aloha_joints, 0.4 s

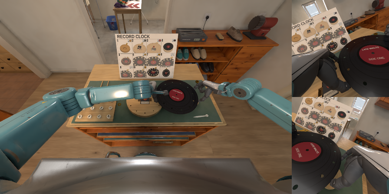R joints 20 65 -28 111 58 -48 39, 469 -306 82, 0 34 -94, 100 1 0, 47, tips 11 4 123, 15 89 124, 6 43 74. L joints 64 15 -83 102 23 -74 96, 466 -64 81, 1 -34 -94, -100 -2 0, 46, tips 12 -5 123, 16 -89 124, 6 -43 74. Torso joints 366. Base. Head 0 55. Camera 121 0 551, 57 0 -82, 0 -100 0
[1.109, 0.259, -1.455, 1.779, 0.405, -1.299, 1.672, 0.48, 0.012, -0.005, 0.123, 0.016, -0.089, 0.124, 0.006, -0.043, 0.074, 0.356, 1.131, -0.490, 1.940, 1.012, -0.838, 0.689, 0.49, 0.011, 0.004, 0.123, 0.015, 0.089, 0.124, 0.006, 0.043, 0.074, 0.366, 0.000, 0.000, 0.000, -0.001, 0.959]

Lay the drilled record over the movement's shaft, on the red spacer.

[1.036, 0.446, -1.428, 2.018, 0.324, -1.450, 1.808, 0.47, 0.011, -0.005, 0.123, 0.017, -0.087, 0.124, 0.006, -0.043, 0.074, 0.560, 0.900, -0.618, 1.872, 0.995, -0.982, 0.553, 0.47, 0.014, 0.005, 0.123, 0.017, 0.088, 0.125, 0.006, 0.044, 0.075, 0.366, 0.000, 0.000, 0.000, -0.004, 0.960]
